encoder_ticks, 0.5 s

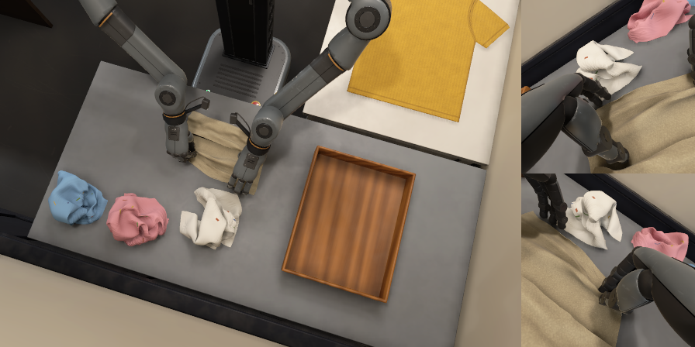R joints 47 20 -92 67 6 -40 102, 561 53 18, 0 17 -99, 99 11 2, 0, tips 16 39 124, 24 52 125, 6 51 124, -13 47 121. L joints 35 52 -81 80 4 -23 95, 577 214 27, 2 -17 -99, -100 2 -2, 84, tips 16 4 123, 28 -97 125, 6 -97 124, -17 -97 121. Torso joints 821. Base. Camera 787 349 1165, -19 -6 -98, -30 95 0
2577,2272,1002,2813,2120,1596,3204,0,16,39,124,24,52,125,6,51,124,-13,47,121,2446,2643,1126,2960,2094,1786,3134,84,16,4,123,28,-97,125,6,-97,124,-17,-97,121,821,0,0,2048

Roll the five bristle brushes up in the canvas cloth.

2576,2269,1002,2808,2120,1600,3204,0,20,69,110,23,35,118,6,44,120,-13,48,121,2442,2644,1128,2962,2090,1786,3135,55,17,-10,124,27,-82,125,6,-83,124,-16,-83,121,820,0,0,2048
